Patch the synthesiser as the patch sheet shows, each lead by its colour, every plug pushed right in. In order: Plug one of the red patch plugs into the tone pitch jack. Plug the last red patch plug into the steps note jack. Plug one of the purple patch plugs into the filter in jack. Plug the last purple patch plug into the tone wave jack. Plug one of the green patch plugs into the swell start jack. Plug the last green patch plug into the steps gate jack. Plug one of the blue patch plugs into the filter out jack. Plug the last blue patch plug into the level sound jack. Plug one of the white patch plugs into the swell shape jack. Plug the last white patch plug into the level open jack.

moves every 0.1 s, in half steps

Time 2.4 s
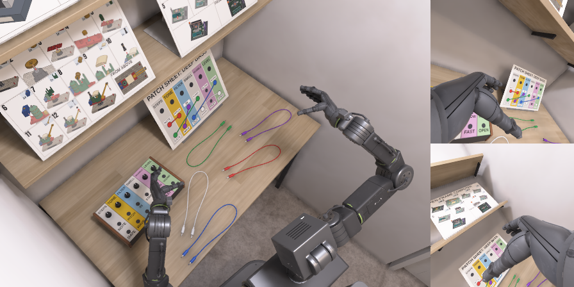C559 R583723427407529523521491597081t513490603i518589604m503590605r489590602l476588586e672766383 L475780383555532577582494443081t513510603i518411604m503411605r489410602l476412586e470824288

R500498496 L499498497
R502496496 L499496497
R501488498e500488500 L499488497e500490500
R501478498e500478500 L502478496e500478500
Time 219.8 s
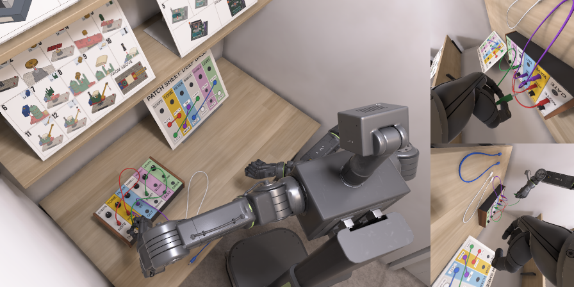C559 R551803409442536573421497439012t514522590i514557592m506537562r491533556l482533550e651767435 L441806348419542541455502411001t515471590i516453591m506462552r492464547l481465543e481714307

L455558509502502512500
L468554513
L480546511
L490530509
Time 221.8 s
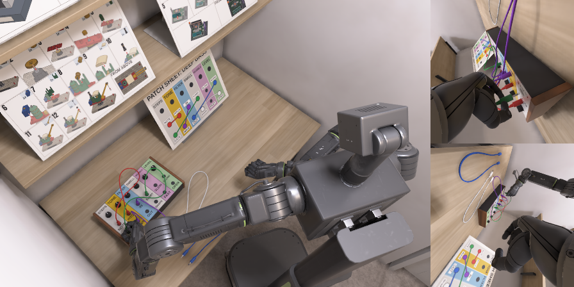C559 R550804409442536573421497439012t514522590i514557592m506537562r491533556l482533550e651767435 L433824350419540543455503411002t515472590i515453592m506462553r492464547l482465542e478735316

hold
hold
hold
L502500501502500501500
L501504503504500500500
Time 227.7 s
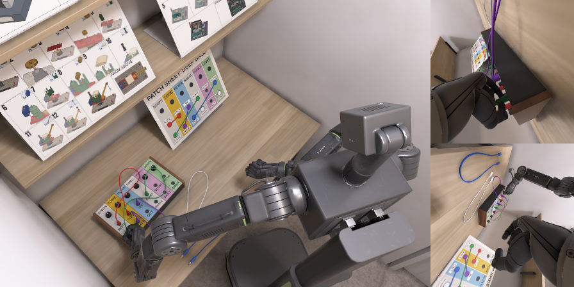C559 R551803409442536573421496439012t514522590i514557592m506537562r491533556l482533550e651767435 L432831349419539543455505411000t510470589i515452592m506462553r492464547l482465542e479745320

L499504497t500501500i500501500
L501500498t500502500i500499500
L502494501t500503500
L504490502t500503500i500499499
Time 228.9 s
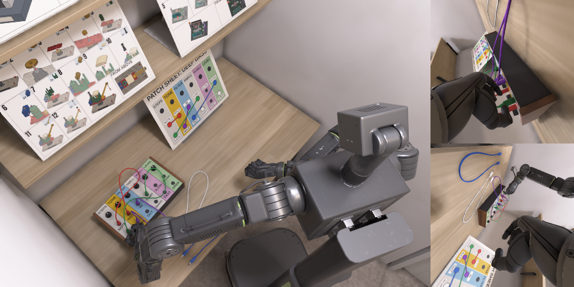C559 R550803409442536573421497439012t514522590i514557592m506537562r491533556l482533550e651767435 L436829348419539543455505411013t513478590i514443592m505463561r492465553l482467548e479738317

L547416477l500500501
L547402477m500500501r500500501l500500501
L541410481502502501500r500500501l500500501
L532428486
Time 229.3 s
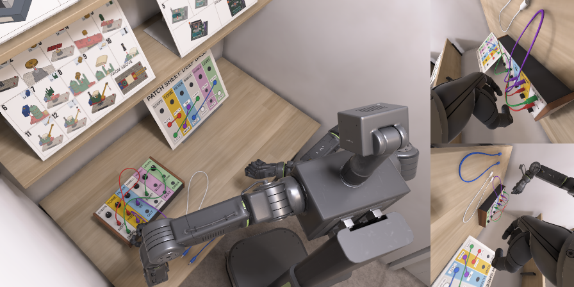C559 R551803409442536573421497439012t514522590i514557592m506537562r491533556l482533550e651767435 L444814343419539542455504411012t514478590i514443592m505463562r492465554l482467549e479723311

L519456491r500501501
hold
Ll500500501
L503496499
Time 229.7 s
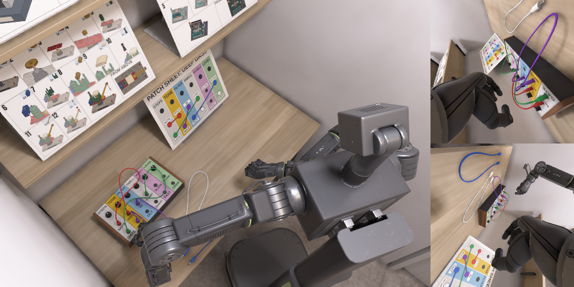C559 R551804409442536573421497439012t514522590i514557592m506537562r491533556l482533550e651767435 L446809343419539543455505411012t514478590i514443592m505463562r492466555l482467550e480718309

hold
hold
R503508493494504498500 L511494511500498496500
R501518483486512496500 L521492527498496490500
R500534470473522493500 L538486553495494481500
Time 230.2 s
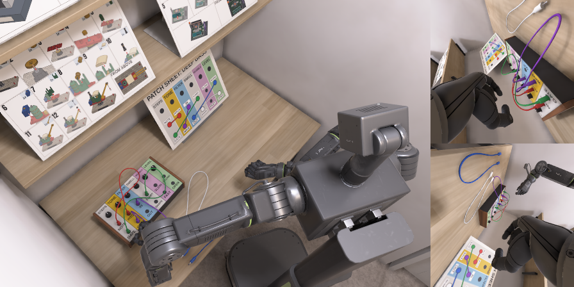C559 R551805408444539573420496441012t514522590i514557592m506537562r491533556l482533550e651768435 L447808344419541542456505411012t514478590i514443592m505463562r492466555l482467550e480716309

R498548460462530488500 L552480577493490471500
R499556456452536486500 L564474599492488462500
R499556456444540483500e469550450 L576472613495486456500
R501548463440542483500e474540454 L581470620496488453500
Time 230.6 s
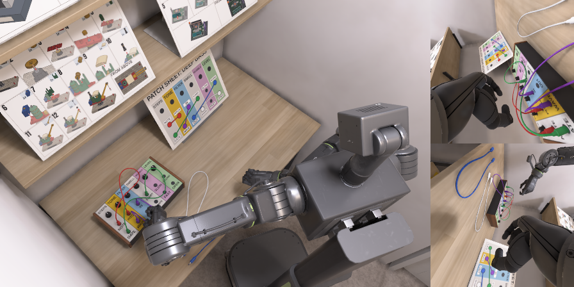C559 R550813402458557571411490456012t514522590i514557592m506537562r491533556l482533550e647777427 L455806356424555536462508408012t514478590i514443592m505463562r492466555l482467550e482708307

R501540472437542484500e480532461 L584468623497488451500
R501534478436542486500 L584468623497490451500
R501532483435540489500 L584470623497490451500
R503530484433540493500 L586472624500490450500
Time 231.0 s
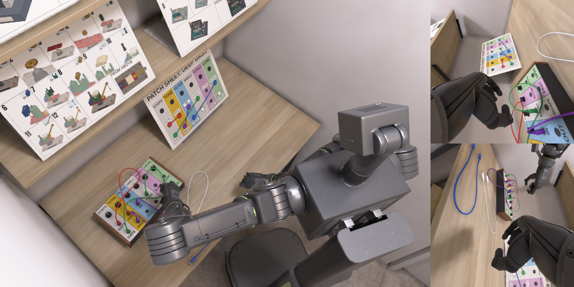C559 R551821397482585550402488486012t514522590i514557592m506537562r491533556l482533550e644782421 L470802378441576528475516405012t514478590i514443592m505463562r492466555l482467550e483707307

R504530486434540498500 L586476624502492451500
R504530486438538502500 L586480624503492451500
R504526486444534504500e520520474 L586484624505492452500
R503522488456528505500e517516481 L584486623508492451500
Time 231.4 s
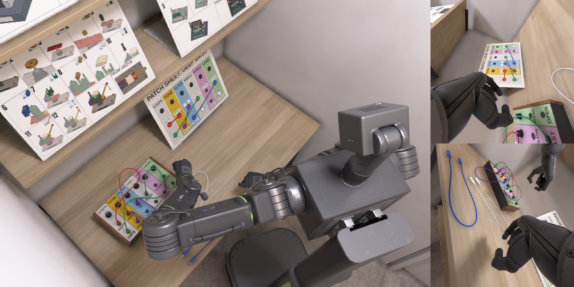C559 R551826394490597523401488509012t514522590i514557592m506537562r491533556l482533550e647787415 L482800397460588526484521404012t514478590i514443592m505463562r492466555l482467550e479714313

R503516493469520506500 L584490623508492451500
R504508495482512506500 L584490625510492452500
L582490622509494454500
R503500499497502501500 L579492616510494456500
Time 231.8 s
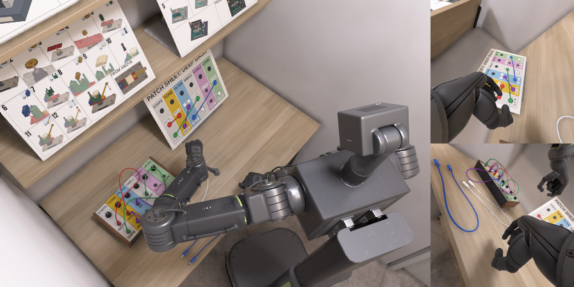C559 R551829392489599507403488522012t514522590i514557592m506537562r491533556l482533550e649788414 L496798417484594529495528404012t514478590i514443592m505463562r492466555l482467550e476731322

L572492605510496461500
L558494584509496469500
L542496559507498479500
L524498534505498489500
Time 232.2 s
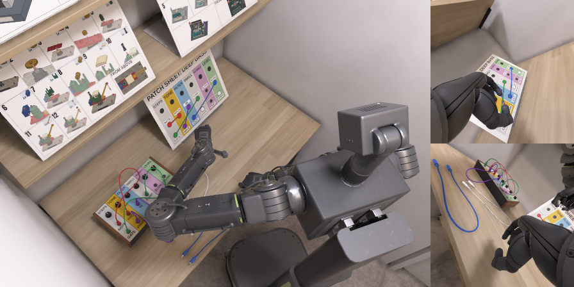C559 R551829393489599506403488523012t514522590i514557592m506537562r491533556l482533550e649788414 L508797435505594534504533406012t514478590i514443592m505463562r492466555l482467550e477744332

hold
hold
hold
hold
hold
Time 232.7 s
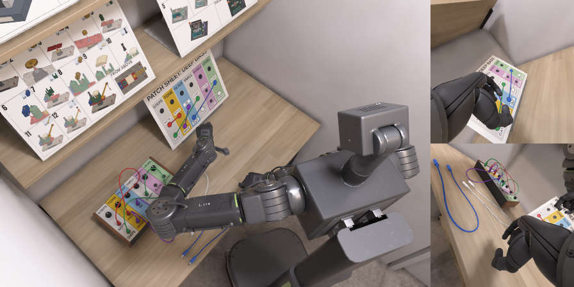C559 R551829392489599506403488523012t514522590i514557592m506537562r491533556l482533550e649788414 L510797437506594535505534406012t514478590i514443592m505463562r492466555l482467550e478746334

Le508522492
Le516542483
Le525560478
Le533572475
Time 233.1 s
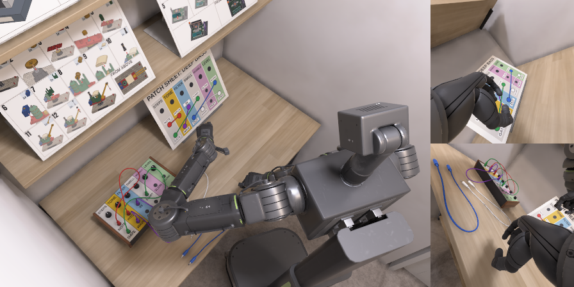C559 R551829393489599506403488523012t514522590i514557592m506537562r491533556l482533550e649788414 L510797437507594535505534406012t514478590i514443592m505463562r492466555l482467550e479751332

Le543582475
Le553592477
L501498498e565600480
Le580608486
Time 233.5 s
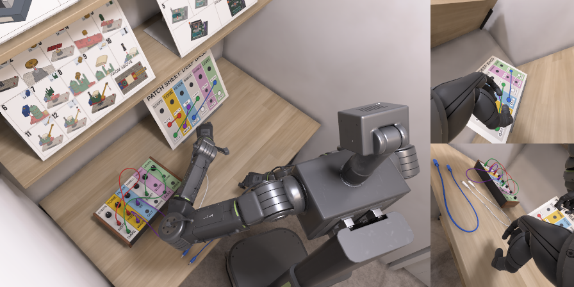C559 R551829392489599506403488523012t514522590i514557592m506537562r491533556l482533550e649788414 L510797437507594535505534406012t514478590i514443592m505463562r492466555l482467550e487765328

Le596612495
Le611612506
Le623608518
Le636600532
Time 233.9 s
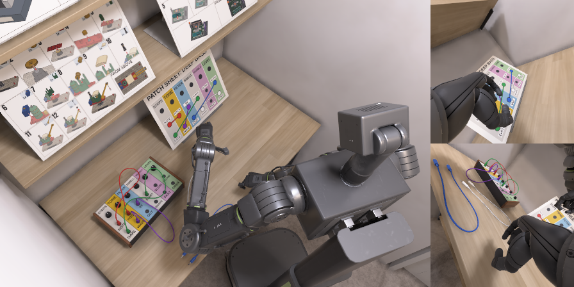C559 R551829392489599506403488523012t514522590i514557592m506537562r491533556l482533550e649788414 L510797437507593535505535406012t514478590i514443592m505463562r492466555l482467550e504783328

Le644590549
Le646574560
L504500500e609548551
Le562524533
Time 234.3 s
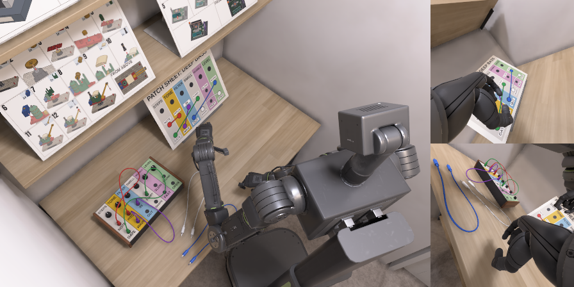C559 R551829393489599506403488523012t514522590i514557592m506537562r491533556l482533550e649788414 L510797437507593535505535406012t514478590i514443592m505463562r492466555l482467550e526796336

hold
hold
hold
L503498499500500500500
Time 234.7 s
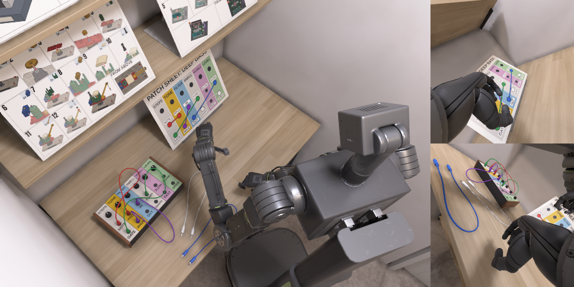C559 R551829392489599506403488523012t514522590i514557592m506537562r491533556l482533550e649788414 L510797437506594535505534406012t514478590i514443592m505463562r492466555l482467550e529797337

hold
R507498505497506501500 L503498499500492500500
R510498513494512499500 L503496499499482502500
R517496527488526502500 L503496497498464504500e536510502
R526496541482538501500 L505498498499448508500e541510500
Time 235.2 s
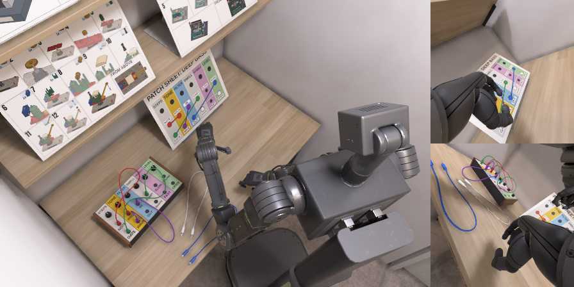C559 R552829394489599504405489529012t514522590i514557592m506537562r491533556l482533550e650788413 L509797437503594535513534407012t514478590i514443592m505463562r492466555l482467550e532798338

R533494555477550503500 L505496498498436510500e541510505
R538494564475558507500 L504496500498432510500e540508513
R538494569475564509500 L504494500498442510500e528504516
R539494571476566511500 L504494500499456508500e511502515
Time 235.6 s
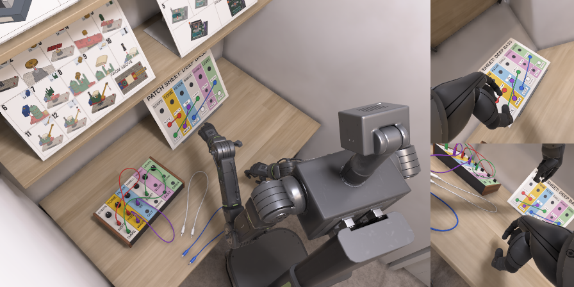C559 R558828404486599493419492558012t514522590i514557592m506537562r491533556l482533550e657790410 L509797437487594531543534416012t514478590i514443592m505463562r492466555l482467550e538799339

R540494569475566513500 L503494499500474504500
R541494567476566516500 L501498498499486502500
R538494564480564517500
R536494559482558516500
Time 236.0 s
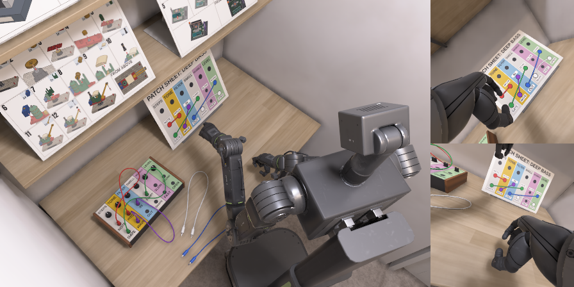C559 R564827415474596486446497584012t514522590i514557592m506537562r491533556l482533550e664792405 L509797437481594529552534422012t514478590i514443592m505463562r492466555l482467550e539799340

R530494548487548514500
R523496534491534511500
R512498518497522507500e508500492 L501498498
Re503498499
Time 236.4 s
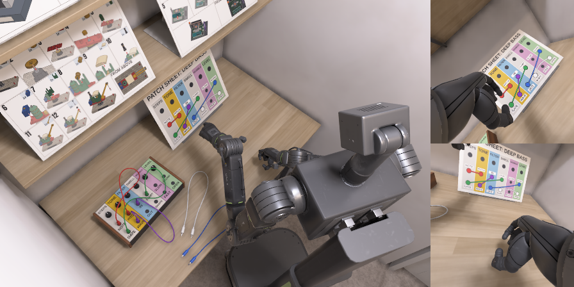C559 R567826422464593487466500594012t514522590i514557592m506537562r491533556l482533550e667793402 L509797437481594528552534422012t514478590i514443592m505463562r492466555l482467550e539799340

hold
hold
hold
hold
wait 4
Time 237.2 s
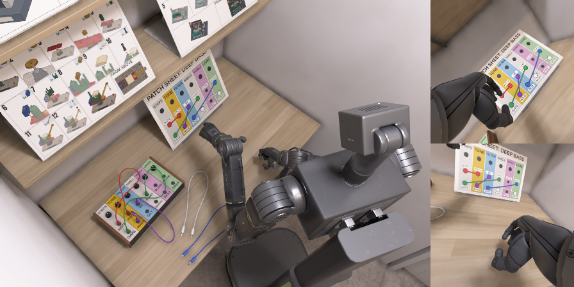C559 R567826422464592488468500595012t514522590i514557592m506537562r491533556l482533550e667792402 L509797437481594528552534422012t514478590i514443592m505463562r492466555l482467550e539799340

B499502503
B495509512
L500500496 B489520525
R496498494 B483531539
